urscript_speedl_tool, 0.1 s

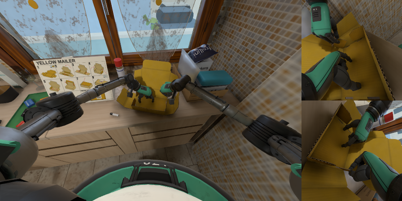R 117 511 468, 30 91 27, -85 12 52, 0, tips 12 42 123, 17 53 125, 6 45 63, -10 41 57, -22 41 51. L -28 562 460, 2 100 1, -100 2 -6, 53, tips 16 2 124, 17 -89 126, 6 -43 73, -10 -41 65, -21 -40 59. Base. Head 3 50. Camera 578, 0 77 64, 100 0 0

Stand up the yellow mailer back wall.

speedl(in_tool([0.043, -0.012, 0.011, 0.02, -0.11, -0.02]), a=5) # right
rq_move(255) # right
set_thumb([0.000, 0.000, 0.000]) # right
set_index([0.000, 0.000, 0.000]) # right
set_middle([0.000, 0.000, 0.000]) # right
set_ring([0.000, 0.000, 0.000]) # right
set_little([0.000, 0.000, 0.000]) # right
speedl(in_tool([0.000, 0.000, 0.000, 0.00, 0.00, 0.00]), a=5) # left
rq_move(123) # left
set_thumb([0.000, 0.000, 0.000]) # left
set_index([0.000, 0.000, 0.000]) # left
set_middle([0.000, 0.000, 0.000]) # left
set_ring([0.000, 0.000, 0.000]) # left
set_little([0.000, 0.000, 0.000]) # left
set_base([0.000, 0.000, 0.00])
set_head([0.00, 0.00])
